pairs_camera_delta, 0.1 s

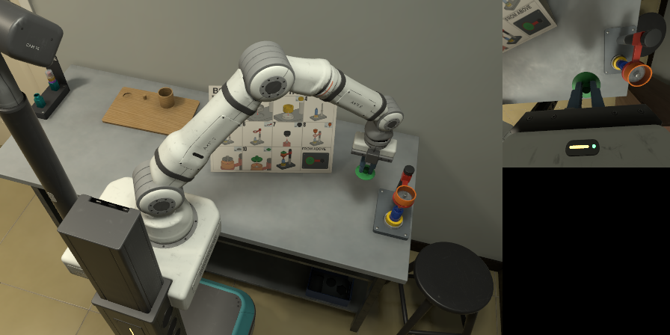R 331 3 1297, -1 61 79, 96 23 -17, 15. Base. Camera 1246, 1 -62 -78

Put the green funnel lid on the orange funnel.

position x=+65 y=+18 z=-16 rotation rx=-0.1 ry=+0.3 rz=-0.2 grip=-6 | base forward=+0 left=+0 turn_left=+0.0
